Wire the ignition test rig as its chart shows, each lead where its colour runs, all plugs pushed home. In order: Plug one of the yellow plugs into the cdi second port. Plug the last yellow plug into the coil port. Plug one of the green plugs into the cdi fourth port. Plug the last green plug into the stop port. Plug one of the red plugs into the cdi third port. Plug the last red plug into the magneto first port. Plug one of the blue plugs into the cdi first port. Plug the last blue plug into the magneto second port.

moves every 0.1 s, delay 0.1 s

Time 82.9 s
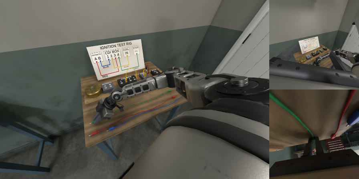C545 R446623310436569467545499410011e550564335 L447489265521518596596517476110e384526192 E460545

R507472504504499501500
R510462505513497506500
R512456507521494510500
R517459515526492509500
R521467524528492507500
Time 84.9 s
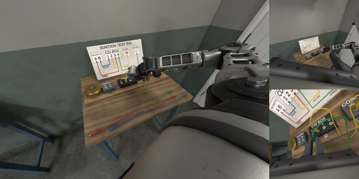C545 R496593376452570553588539528011e589536328 L447489265521518596596517476110e384526192 E460545

R520515538513492476500
R510521528508495483500
R501524515503498492500
R498518506501499497500
R498510502
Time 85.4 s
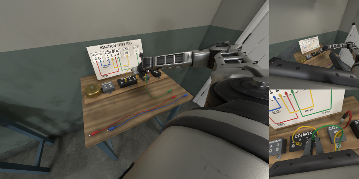C545 R504601394471572563591500542011e583538332 L447489265521518596596517476110e384526192 E460545

R499504501
hold
R500501500
hold
R500500500
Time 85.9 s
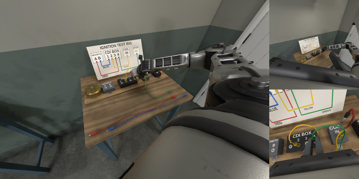C545 R504604394471572563591500542011e582539333 L447489265521518596596517476110e384526192 E460545

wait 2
R500500500501500501500
R499501500
R499503499
R500505500
R500506500
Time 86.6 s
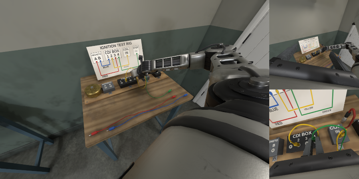C545 R503604394470571563591500542011e582539333 L447489265521518596596517476110e384526192 E460545

R500506500
R500505500
R501505499
R501506499
R501508498
